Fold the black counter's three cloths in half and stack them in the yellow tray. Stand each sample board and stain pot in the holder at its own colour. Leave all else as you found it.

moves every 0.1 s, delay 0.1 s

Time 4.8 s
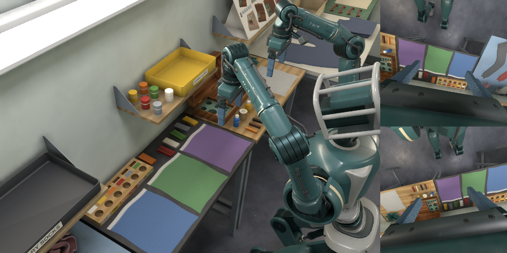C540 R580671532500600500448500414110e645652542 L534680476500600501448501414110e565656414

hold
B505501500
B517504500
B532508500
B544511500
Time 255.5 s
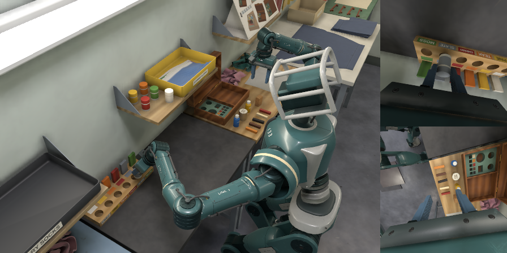C540 R582724596500600500415500552058e644704619 L445773499451582530448500414032e500724412

L493504505
hold
hold
L500499500
hold
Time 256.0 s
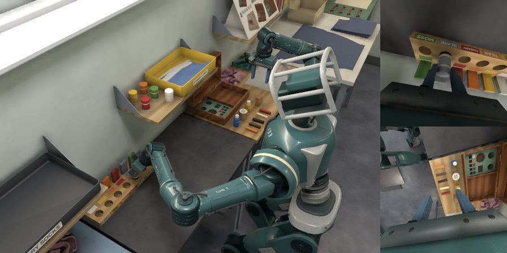C540 R582724596500600500415500552058e644704619 L443775501451582530448500414032e499725415

hold
L500500500
L500502501499500500500
L500504501
L500506501
L500506500
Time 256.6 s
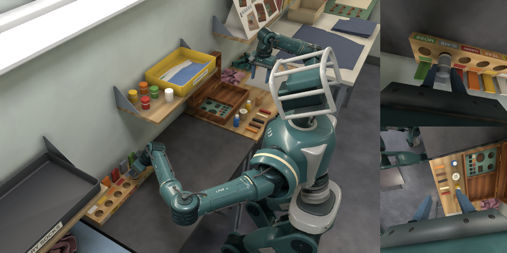C540 R582724596500600500415500552058e644704619 L442776501451582529448500414032e498725416

L500506500
L500506500
L500506500
L500505500
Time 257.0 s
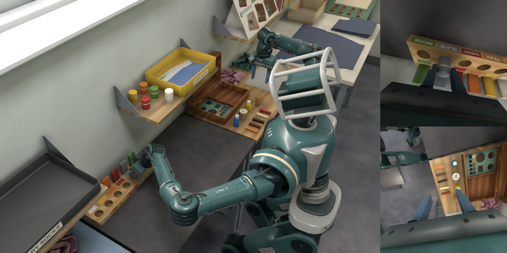C540 R582724596500600500415500552058e644704619 L442779501451582529448500414032e498726416

L500505500
L500506500
L500506500
L501505500
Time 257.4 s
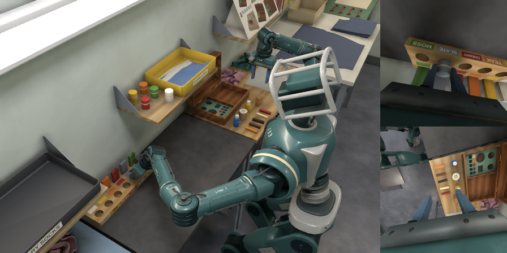C540 R582724596500600500415500552058e644704619 L442781501451582529448500414032e498727416

L501504500
L500500500
hold
hold
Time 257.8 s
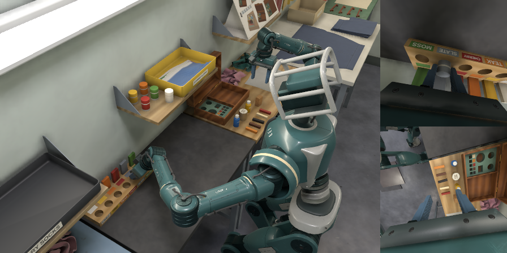C540 R582724596500600500415500552058e644704619 L442781501451582529449500414032e498728416

hold
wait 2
L500500500500500500510
L500500500500500500509
hold
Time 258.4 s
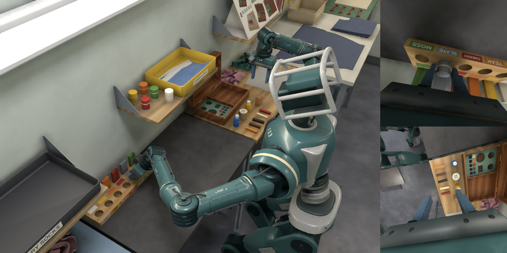C540 R582724596500600500415500552058e644704619 L442781501451582529448500414041e498728416

hold
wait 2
L505491497
L511482493
L517473490500502500500
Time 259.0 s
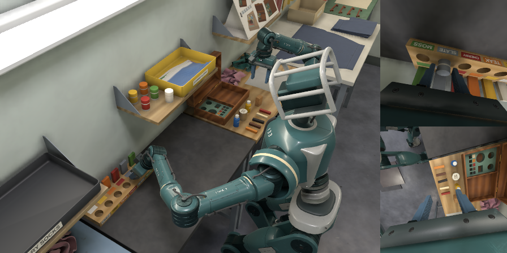C540 R582724596500600500415500552058e644704619 L444779501451582529448500414041e499727415

L522469489500504500503
L528469489500506500500
L532470491500508500500
L533471493500509500500
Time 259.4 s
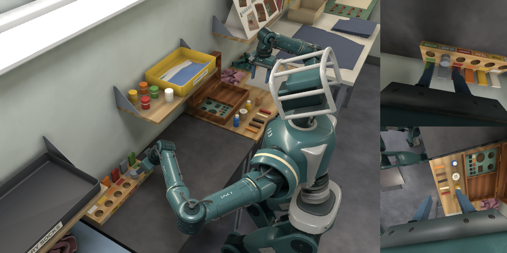C540 R582724596500600500415500552058e644704619 L455766496453582533443500418044e503724407

L533471495500509500500
L531469497500511499500
L530467498500512499500
L530465498500513500500
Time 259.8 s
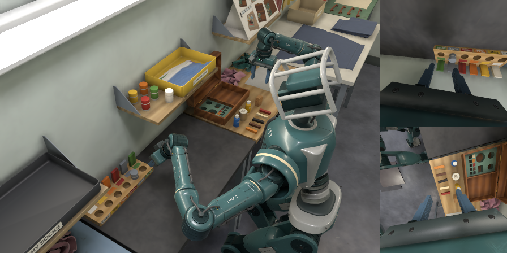C540 R582724596500600500415500552058e644704619 L469753494459582540431500428044e508722401

L530464499500513500500e506491494
L529463500500513499500e504487498
L528462502500513499500
L525462504500513500500
